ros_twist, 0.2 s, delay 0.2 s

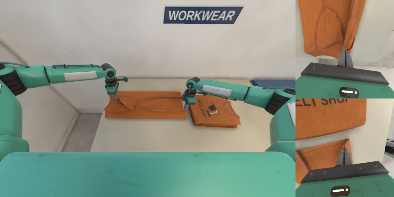R 527 -291 94, -29 0 -96, -96 0 29, 3. L 567 226 176, -13 0 -99, -99 1 13, 3. Base. Head 0 53. Camera 131 0 738, 60 0 -80, 0 -100 0

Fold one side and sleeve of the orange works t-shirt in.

right_twist: {linear: {x: 0.060, y: 0.005, z: -0.041}, angular: {x: 0.01, y: 0.28, z: 0.00}}
right_gripper: {position: 0.004}
left_twist: {linear: {x: 0.116, y: 0.000, z: -0.085}, angular: {x: 0.00, y: 0.10, z: 0.00}}
left_gripper: {position: 0.005}
cmd_vel: {linear: {x: 0.000, y: 0.000}, angular: {z: 0.00}}
head: {pan: 0.00, tilt: 0.00}
